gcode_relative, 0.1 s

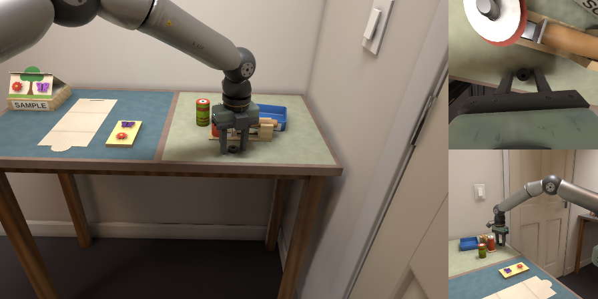R 445 -540 15, 0 0 -100, 36 -93 0, 46. Base. Camera -255 -507 466, 84 -1 -55, 1 -100 4

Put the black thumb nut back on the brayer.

G4 P0
